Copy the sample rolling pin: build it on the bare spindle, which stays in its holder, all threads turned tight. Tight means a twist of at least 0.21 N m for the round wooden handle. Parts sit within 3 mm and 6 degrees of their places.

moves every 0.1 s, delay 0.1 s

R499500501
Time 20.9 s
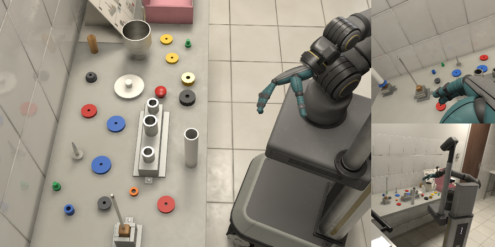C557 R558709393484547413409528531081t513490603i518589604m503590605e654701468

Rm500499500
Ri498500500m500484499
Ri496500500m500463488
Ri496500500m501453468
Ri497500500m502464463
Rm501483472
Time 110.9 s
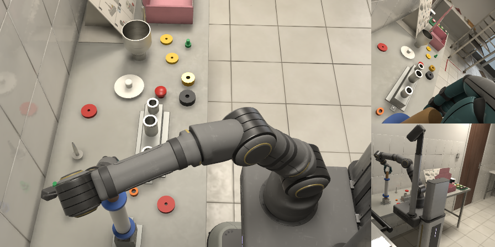C557 R463716349500600500524500597026t513517605i518556606m504554605e532673354

R499499501500455500500t500498500i500502500m500503500
R500499501500440500500t500495500i500507500m500507500
R500499501500433500500t500493500i500509499m500510500
R500499501500431500500t500497500
R499499501500430500500t500501500
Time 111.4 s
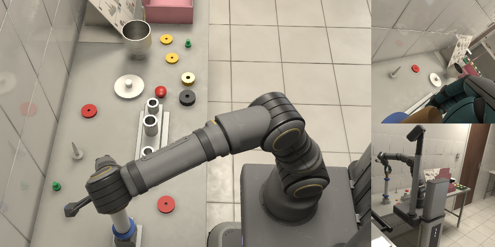C557 R463716349500600500458500591040t513511605i518564606m503563605e550664359

R499499500500430501500i500501500
R499499500500430501500
R499498501500432501500
R498497502500435502500
R497498502499436502500
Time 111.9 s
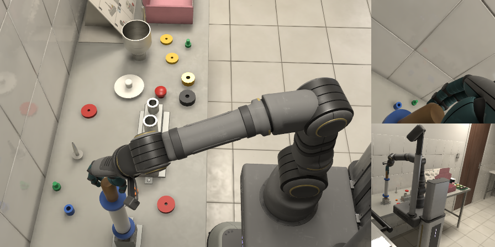C557 R464716349502600500402502518040t513513605i518566605m503565605e566661362

R496498501499437502500
R496499501499435501500
R497498500499433501500
R498498499499431501500
R498498499499429501500
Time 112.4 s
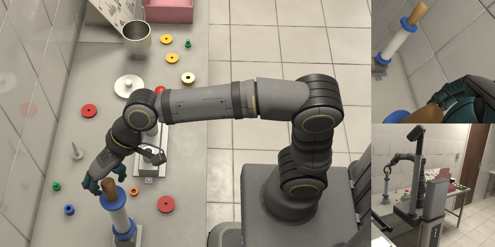C557 R463716349501600501431501428040t513513605i518566605m503565605e556662364

R499499499499429501500
R499500500499429501500
R500500500499430500500
R500500501499430500500
R501500501499444500500
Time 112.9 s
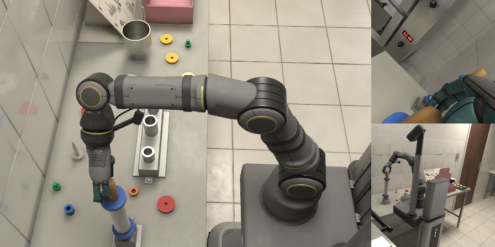C557 R462715348500600500512500401040t513513605i518566605m503565605e532673368

R501500501500465500500
hold
hold
R500499501500499500500
hold
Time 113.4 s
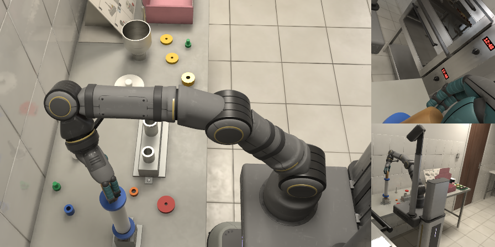C557 R463716349500600500550500413040t513513605i518566605m503565605e524679368

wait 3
R500500500t500501500
Rt500506500i500495500m500495500
hold
Rt500505500i500495500m500495500
Rt500505500i500495500m500495500
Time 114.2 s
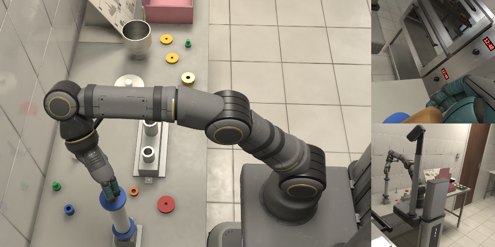C557 R463716349500600500550500413032t513518605i518562605m504561605e524679368

Rt500505500i500495500m500495500
Rt500505500i500495500m500495500
Rt500500499i499500500m500497500
Rt500507498i500496499m500499499
R500500501t501514496i500493498m500498498
Rt501518495i500490497m500496498
R500499501500513500500t501516496
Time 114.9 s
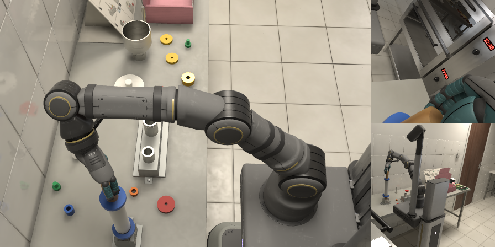C557 R463716349500600500550500413024t513521604i518558605m503557605e524679368

R500499500500534500500m500495499
R500499501500555500500
R500499501500566500500
R500499501499570500500
R500499501499571500500
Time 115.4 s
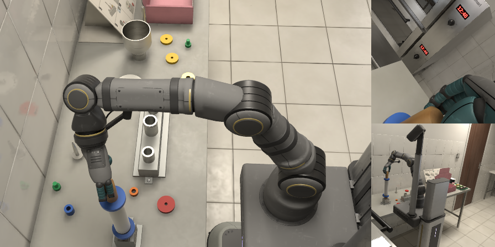C557 R462716348500600501496501400023t512522604i518558605m503557605e541668367

R500499502499571500500
R500500502500571500500
R500500502500569500500
R500500501500567501500
R500499500500565501500
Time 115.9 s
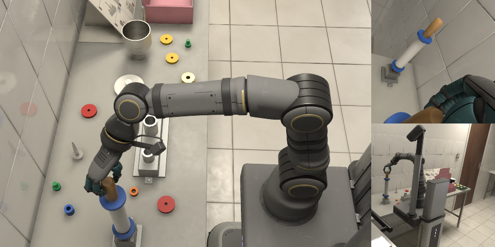C557 R463716349501600501415501448023t512522604i518558605m503557605e562661363

R499500500500564501500
R499500499500565501500t504515496
R499500500500567501500
R499500501500570501500
R498500501500571501500
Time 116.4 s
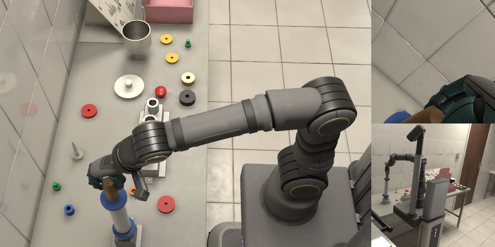C557 R463716348501600500406501534023t513522604i518558605m503557605e563661361

R498500501501572501500
R499500501501572500500
R500500501501572500500
R501500501501572499500
R501500500501565499500
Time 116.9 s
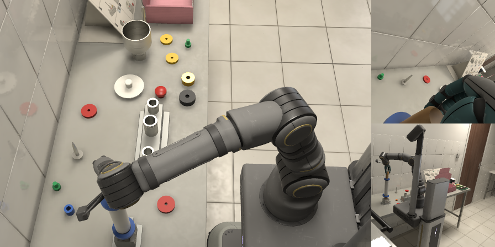C557 R463716348500600499476501597023t513522604i518558605m503557605e541668356

R501500500501545499500
R501500500501524500500
hold
hold
hold
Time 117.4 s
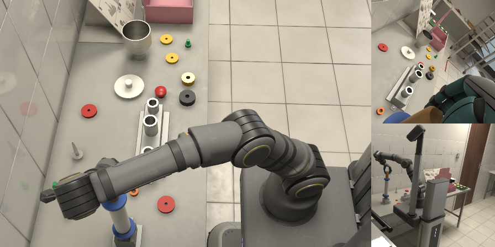C557 R463716348500600500525500597023t513522604i518558605m503557605e531674353

hold
hold
hold
R500500502
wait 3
Rt502514497
R499499501500499500500t501506499i499496499m500498499
R499499501500497500500t500499500i500501500m500501500
R500500501500492500500
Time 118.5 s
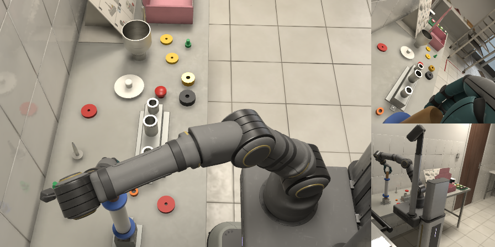C557 R463716349500600500524500597025t513521605i518558605m503557605e531674353

R500500501499474500500t500499500i500502500m500502500e520485511
R500500502499455500500t500498500i500502500m500502500
R500499502500439500500t500496500i500504500m500504500
R500498501500433500500t500493500i500506500m500507500
R500498500500431500500t500495500i500504500
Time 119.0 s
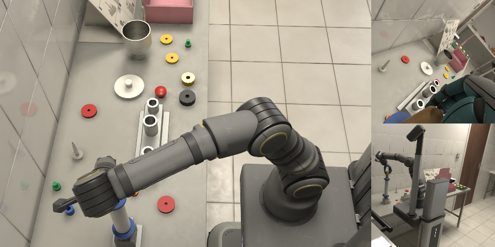C557 R463716349500600499476501597032t513517605i518562605m503561605e545666358

R500499500500430500500
R500499500500430501500i499500500
R499499501500430501500
R498498501500433502500
R497498501499435502500
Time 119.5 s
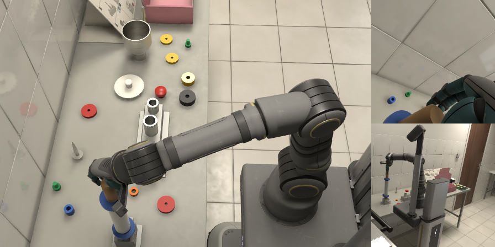C557 R463716348502600500404502527040t513513605i518565605m503566605e564661361

R497498502499436502500
R497498501499436502500
R497498501500435502500
R497498499499433501500
R498498499499431501500
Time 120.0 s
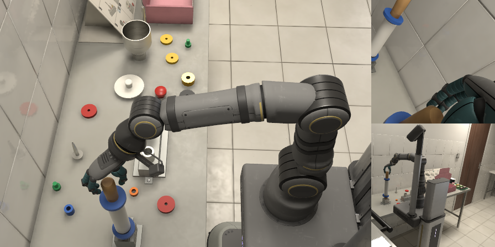C557 R463716349501600501413501450040t513513605i517565605m503566605e560662364

R498499499499429501500
R499500500499429501500
R500500500499429501500
R500500500499430500500
R501500500499430500500
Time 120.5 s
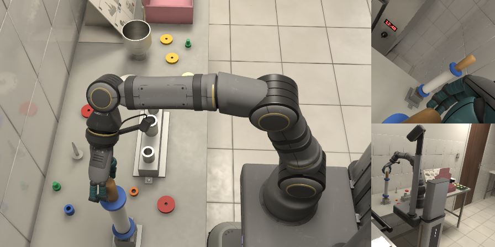C557 R462715348500600500492500400040t513513605i517565605m503566605e537670368

R501500501500444499500
R501500501500465500500
hold
hold
hold
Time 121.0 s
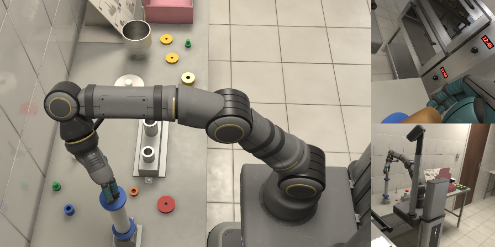C557 R463716348500600500550500413040t513513605i517565605m503566605e524680369

hold
Rt500504500i500497500m501497500
Rt500506500i500495500m501495500
Rm500495500
Rt500505500i500495500m500495500
Rt499500500i500495500m500495500
